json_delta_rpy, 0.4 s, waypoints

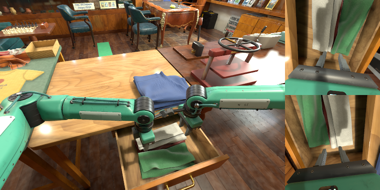R 458 -259 771, 0 0 -100, 98 19 0, 40. L 416 -59 768, -4 -1 -100, -98 -19 4, 40. Base. Head -8 42. Camera 138 -13 1309, 73 -10 -67, -14 -99 0

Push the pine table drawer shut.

{"right": {"position": {"x": -1.1, "y": -1.3, "z": 14.8}, "rotation": {"roll": 0.1, "pitch": 0.1, "yaw": -1.4}}, "left": {"position": {"x": -0.4, "y": -0.4, "z": 12.5}, "rotation": {"roll": -0.1, "pitch": -1.4, "yaw": -0.7}}, "base": {"forward": 0.1, "left": 0.2, "turn_left": 0.0}}
